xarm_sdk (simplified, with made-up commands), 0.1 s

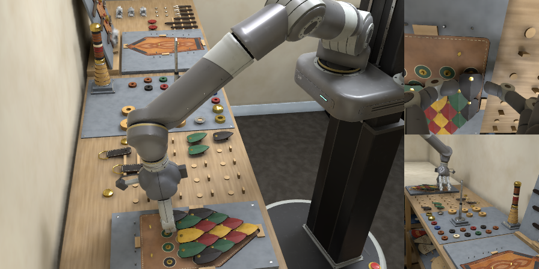R 647 186 36, -15 0 -99, -22 -98 3, 40, tips 0 -33 158, 30 124 157, 0 30 161, -30 118 163. Base. Camera 864 953 861, -30 -75 -59, -93 36 2
arm.set_servo_cartesian([647.0, 185.8, 35.8, 178.1, 8.3, -12.9])
arm.set_gripper_position(224)
arm.move_thumb(0.0, -33.0, 157.9)
arm.move_index(30.3, 124.3, 157.3)
arm.move_middle(0.0, 30.5, 160.6)
arm.move_ring(-30.3, 118.1, 162.7)
base.move(0.0, 0.0, 0.0)

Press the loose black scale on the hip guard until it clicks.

arm.set_servo_cartesian([650.4, 163.6, 40.7, 174.1, 8.8, -13.0])
arm.set_gripper_position(225)
arm.move_thumb(0.0, -33.5, 158.0)
arm.move_index(30.3, 124.2, 157.5)
arm.move_middle(0.0, 30.6, 160.5)
arm.move_ring(-30.3, 123.0, 158.1)
